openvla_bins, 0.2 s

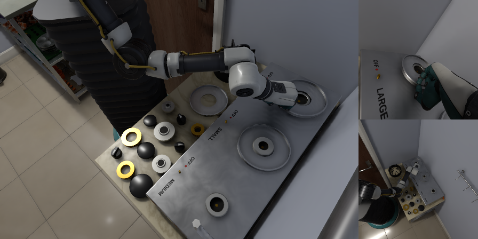R 328 -55 702, 32 40 86, 95 -18 -27, 0, tips 16 39 106, 19 52 108, 7 45 63, -10 43 56, -22 41 51. Base. Camera 683, -9 -53 -84

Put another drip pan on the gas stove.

128 130 131 128 128 128 0 128 128 128 128 128 128 128 128 128 128 128 128 128 128 128 128 128 128
